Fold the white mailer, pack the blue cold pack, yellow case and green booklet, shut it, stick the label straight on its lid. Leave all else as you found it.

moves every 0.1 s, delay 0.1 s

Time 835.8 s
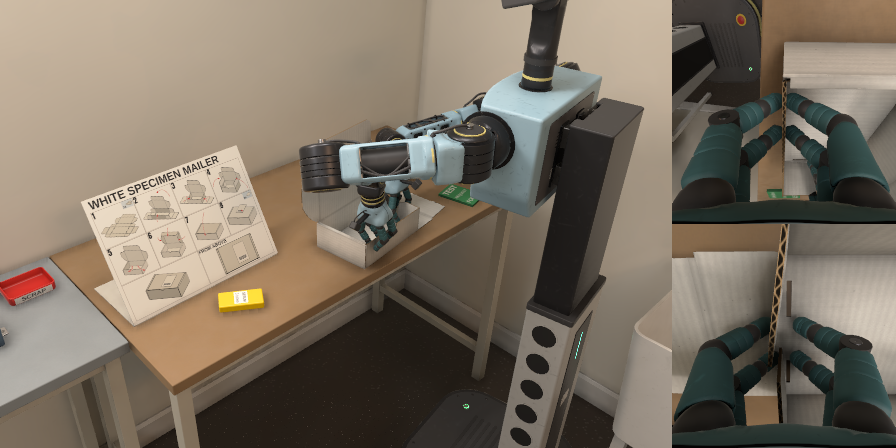C532 R545739649511599492436500423016t519484631i519516631m481513629r481488629e611671677 L530729600514598516423501564000t518507631i519493630m481493631r481507631e497640529

R503502500t500499500i500501500m500506502r500494502 L501501500t500475484i500534474m500535473r500465473
R504498502t500494500i500506500m500510502r500489502 L501504500
R504496502t500489500i500512500m500515502r500484502 L501506500t500476485r500466474
Rt500488500i500513500m500515502r500484502
R502490501501500501500
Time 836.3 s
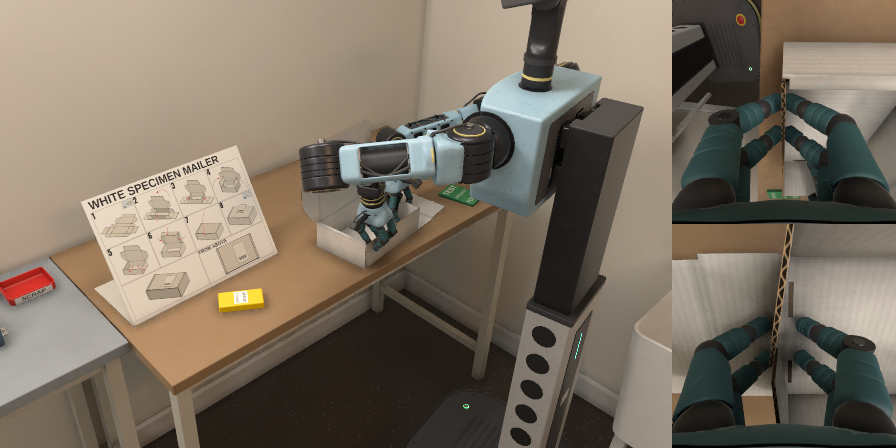C532 R546739650511599491436500423026t519478631i519520631m481520630r481480630e612671677 L530729600514598516423500564000t518506630i519494630m481494630r481506630e497640529

R501478501502500503500
R501462502504500506500
R503448503506501508500e510480518
R511448513505501510500t500488500i500512500m500512500r500488500
